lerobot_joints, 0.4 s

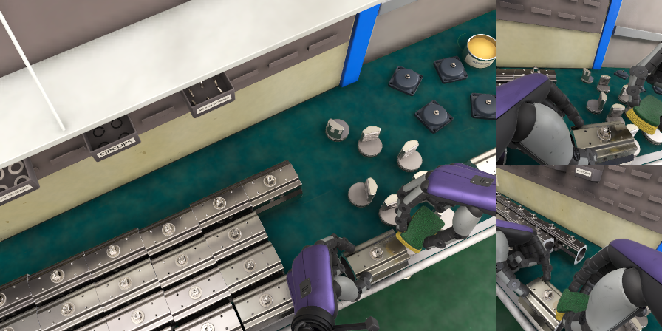R joints 101 83 -86 141 83 -52 54, 544 -295 186, -6 39 -92, 96 27 6, 43, tips 26 44 219, 42 112 220, 11 114 220, -17 71 113, -38 69 102. L joints 70 26 -77 132 30 -70 114, 560 -144 113, -7 -71 -70, -100 8 1, 33, tips 27 -41 218, 27 -122 220, 11 -77 116, -18 -73 103, -38 -71 94. Torso joints 392. Camera 420 196 1322, 38 -18 -91, -50 -87 -3
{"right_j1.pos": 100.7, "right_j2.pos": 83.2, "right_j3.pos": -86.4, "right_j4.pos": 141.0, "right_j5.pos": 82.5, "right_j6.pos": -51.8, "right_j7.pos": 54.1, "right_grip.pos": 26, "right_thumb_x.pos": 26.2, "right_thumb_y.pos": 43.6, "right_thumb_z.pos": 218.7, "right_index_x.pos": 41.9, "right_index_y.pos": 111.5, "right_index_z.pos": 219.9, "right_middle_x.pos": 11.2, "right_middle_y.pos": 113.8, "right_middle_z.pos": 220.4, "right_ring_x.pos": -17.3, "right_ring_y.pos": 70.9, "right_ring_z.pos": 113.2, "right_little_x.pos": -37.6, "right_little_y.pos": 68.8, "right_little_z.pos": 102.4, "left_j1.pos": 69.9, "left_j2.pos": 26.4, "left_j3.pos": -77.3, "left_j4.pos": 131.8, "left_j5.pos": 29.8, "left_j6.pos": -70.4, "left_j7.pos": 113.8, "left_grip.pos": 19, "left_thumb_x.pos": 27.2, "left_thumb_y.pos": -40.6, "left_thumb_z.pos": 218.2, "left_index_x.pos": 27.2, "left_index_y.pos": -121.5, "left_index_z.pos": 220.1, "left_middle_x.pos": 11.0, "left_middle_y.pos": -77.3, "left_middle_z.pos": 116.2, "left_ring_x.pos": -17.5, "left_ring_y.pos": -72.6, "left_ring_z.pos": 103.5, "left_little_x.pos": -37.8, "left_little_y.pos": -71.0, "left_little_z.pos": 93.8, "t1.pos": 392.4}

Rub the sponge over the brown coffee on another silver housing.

{"right_j1.pos": 100.9, "right_j2.pos": 83.9, "right_j3.pos": -86.0, "right_j4.pos": 140.6, "right_j5.pos": 84.7, "right_j6.pos": -52.3, "right_j7.pos": 52.3, "right_grip.pos": 17, "right_thumb_x.pos": 26.2, "right_thumb_y.pos": 50.5, "right_thumb_z.pos": 217.5, "right_index_x.pos": 41.3, "right_index_y.pos": 107.9, "right_index_z.pos": 219.1, "right_middle_x.pos": 10.9, "right_middle_y.pos": 109.8, "right_middle_z.pos": 219.2, "right_ring_x.pos": -17.3, "right_ring_y.pos": 70.9, "right_ring_z.pos": 113.2, "right_little_x.pos": -36.5, "right_little_y.pos": 69.0, "right_little_z.pos": 101.7, "left_j1.pos": 69.9, "left_j2.pos": 26.2, "left_j3.pos": -77.5, "left_j4.pos": 131.4, "left_j5.pos": 30.4, "left_j6.pos": -70.6, "left_j7.pos": 113.8, "left_grip.pos": 10, "left_thumb_x.pos": 26.4, "left_thumb_y.pos": -47.6, "left_thumb_z.pos": 217.1, "left_index_x.pos": 27.1, "left_index_y.pos": -112.6, "left_index_z.pos": 218.5, "left_middle_x.pos": 11.0, "left_middle_y.pos": -77.3, "left_middle_z.pos": 116.1, "left_ring_x.pos": -17.8, "left_ring_y.pos": -73.1, "left_ring_z.pos": 103.0, "left_little_x.pos": -36.8, "left_little_y.pos": -70.4, "left_little_z.pos": 93.9, "t1.pos": 391.9}
